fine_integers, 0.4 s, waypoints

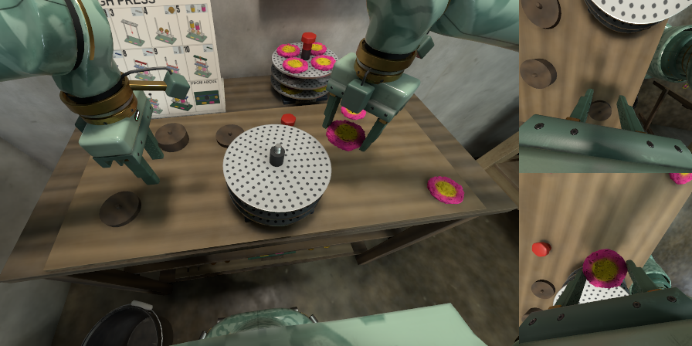R 462 -206 152, 0 -1 -100, -80 -60 0, 73. L 433 149 145, 0 0 -100, -100 -1 0, 44. Base. Head -7 56. Camera 206 -9 430, 55 -7 -83, -12 -99 0
46241,-20649,15241,28094,-13939,98,7275,43281,14901,14452,-22318,22095,28,4374,0,0,0,-1210,9812

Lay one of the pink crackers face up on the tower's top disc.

38711,-7059,18812,28783,-12494,35,7005,43281,14924,14455,-22316,22093,-18,4374,-12,0,1,-1208,9812
